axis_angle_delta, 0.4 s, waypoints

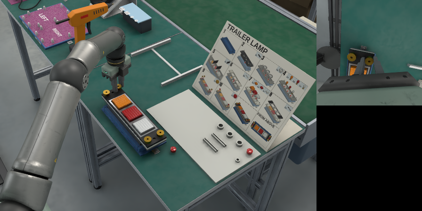R 578 446 81, 0 0 -100, 96 28 0, 25. Base. Camera 38 -549 1089, 42 57 -70, 81 -59 1

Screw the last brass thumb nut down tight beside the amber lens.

position: 0.0 0.0 -0.2; rotation: 0.00 -0.01 -1.00 48.8; gripper: 2.0
base: 0.0 0.0 0.0
